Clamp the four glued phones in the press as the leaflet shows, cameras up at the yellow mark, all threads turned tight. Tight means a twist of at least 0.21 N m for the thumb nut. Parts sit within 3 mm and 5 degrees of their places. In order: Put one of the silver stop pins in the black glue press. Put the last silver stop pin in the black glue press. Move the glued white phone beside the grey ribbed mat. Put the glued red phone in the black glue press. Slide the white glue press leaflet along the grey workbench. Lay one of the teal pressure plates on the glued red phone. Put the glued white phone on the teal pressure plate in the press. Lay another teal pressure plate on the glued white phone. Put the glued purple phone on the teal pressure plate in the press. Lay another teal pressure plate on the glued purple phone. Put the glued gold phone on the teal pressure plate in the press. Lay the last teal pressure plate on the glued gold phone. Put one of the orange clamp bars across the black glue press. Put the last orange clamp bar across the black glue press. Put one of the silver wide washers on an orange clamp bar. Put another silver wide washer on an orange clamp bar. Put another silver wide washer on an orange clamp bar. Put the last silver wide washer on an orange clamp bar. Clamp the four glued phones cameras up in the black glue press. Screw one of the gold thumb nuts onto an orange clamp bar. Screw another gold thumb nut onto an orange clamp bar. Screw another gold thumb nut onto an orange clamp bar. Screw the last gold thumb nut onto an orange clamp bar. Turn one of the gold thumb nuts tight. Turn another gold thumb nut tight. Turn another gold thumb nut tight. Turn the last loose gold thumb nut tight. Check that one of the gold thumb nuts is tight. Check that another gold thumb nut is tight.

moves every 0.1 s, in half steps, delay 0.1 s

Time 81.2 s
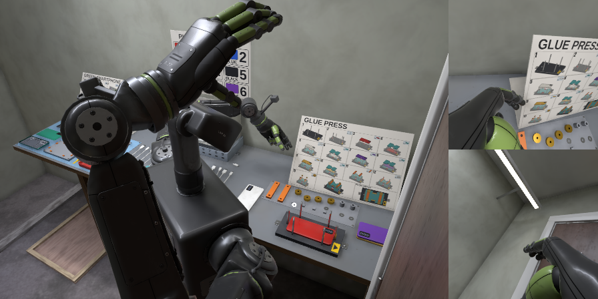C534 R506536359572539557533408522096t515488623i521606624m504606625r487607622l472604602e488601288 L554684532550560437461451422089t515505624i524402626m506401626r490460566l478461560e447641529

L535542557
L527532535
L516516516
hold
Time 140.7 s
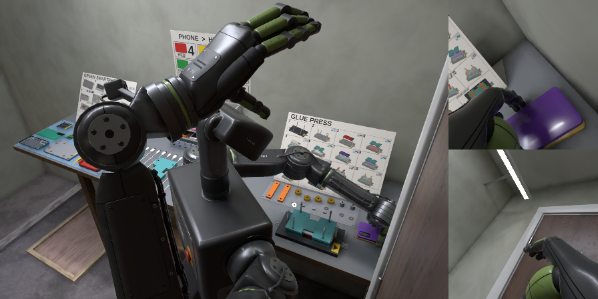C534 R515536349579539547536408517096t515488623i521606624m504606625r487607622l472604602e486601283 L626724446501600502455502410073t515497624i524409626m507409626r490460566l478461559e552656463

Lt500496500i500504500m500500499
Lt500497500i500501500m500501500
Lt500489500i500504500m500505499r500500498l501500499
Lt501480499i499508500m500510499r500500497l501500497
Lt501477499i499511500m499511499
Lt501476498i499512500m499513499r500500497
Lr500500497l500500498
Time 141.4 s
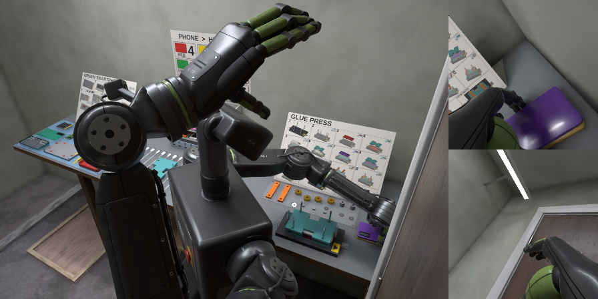C534 R515536349579539547536408517096t515488623i521606624m504606625r487607622l472604602e486601283 L626724446501600501455502410070t515495624i523410625m506410625r490460563l479461557e552656463

Lm500513499l500500498
Lr500500497l500499498
hold
L498478501r500499497l501499498e501502502
L498454501e497498513
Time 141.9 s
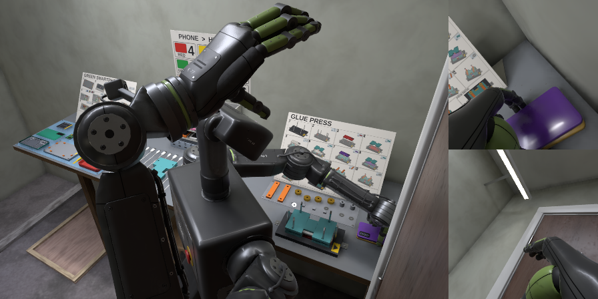C534 R515536349579540547536408517096t515488623i521606624m504606625r487607622l472604602e486601283 L626724446501600502455502410070t515495624i523410625m506410625r490460559l479460554e551656463

L498428501498500501500r500499498l500499498e500488513
L497408503
L490404503498514501500
L478416502498530501500r500499499l500499499
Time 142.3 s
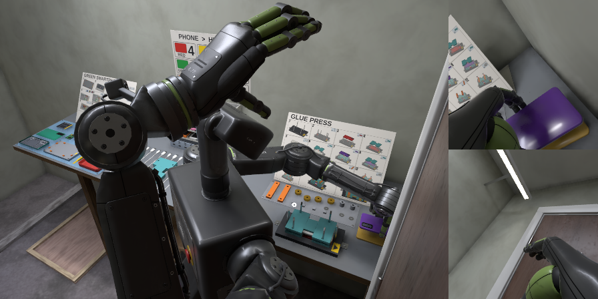C534 R516536349579540547536408517096t515488623i521606624m504606625r487607622l472604602e486601283 L626707446501600501454501411070t515495624i523410625m506410625r490459557l478459552e551650469

L468444506498546501500
L461472506498558501500e469482581
L458488506500562500500t500477498i500512500r500499499e460486583
L459490503500562500500
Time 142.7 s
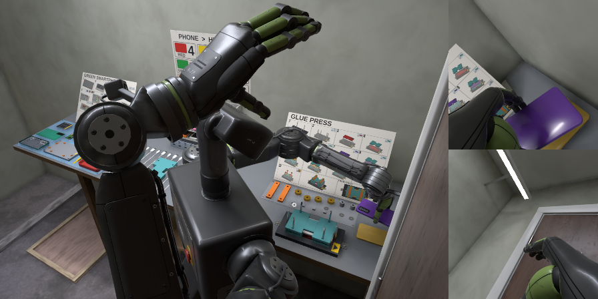C534 R515536350579539547536408517096t515488623i521606624m504606625r487607622l472604602e486601283 L619697447500600500426500433069t515495624i523410625m506410625r490458557l478458551e544645486

L459492503500562503500
L459486503498564501500
L460488505498564501500
L460490505498562501500e451496554
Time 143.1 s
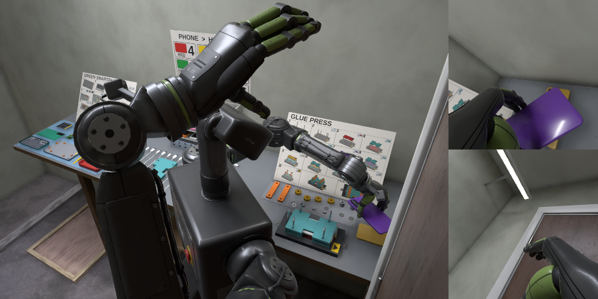C534 R515536349579540547536408517096t515488623i521606624m504606625r487607622l472604602e486601283 L610695447500600500403500475070t515495624i524411625m507410625r490457556l478458551e534645500

L460490505500562500500e453494547
L460490505500564500500e450492547
L460490505498564501500
L460488505498562501500
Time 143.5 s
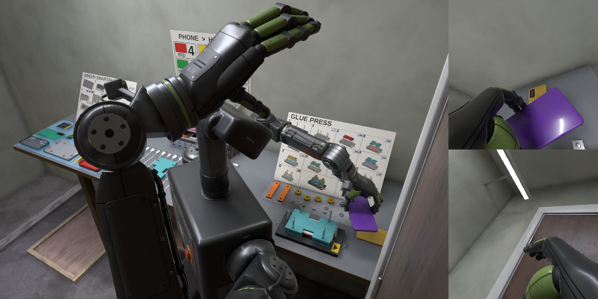C534 R515536349579540547536408517096t515488623i521606624m504606625r487607622l472604602e486601283 L602694448500600501402500522070t515495624i524411625m507410625r490457556l478458551e524644509

L460488505500562500500
L460490505500564500500
L463490505498564501500t502477499i499512500
L463490505498562501500
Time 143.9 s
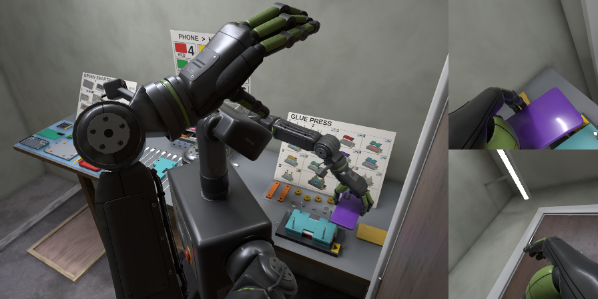C534 R515536350579539547536408517096t515488623i521606624m504606625r487607622l472604602e486601283 L593692449501600500423500564070t515495624i524411625m507410625r490457556l478458551e518645514

L460490505500564500500
L460490505501564502500e500504500
L461490504501564502500
L460490502501564502500
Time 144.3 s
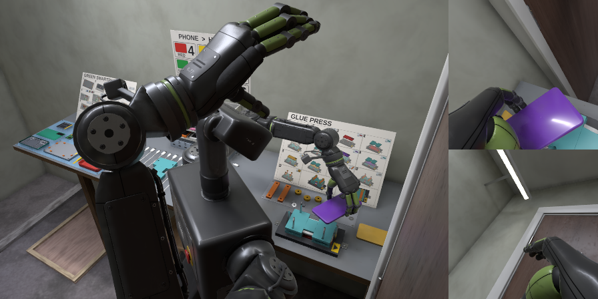C534 R515536350579539547536408517096t515488623i521606624m504606625r487607622l472604602e486601283 L585690450501600500460500592070t515496624i524411625m506411625r490457556l478458551e517647515

L459490503500564503500
L460490505500564503500
L461490504500564500500e518500487
L461492504501562502500e518496487
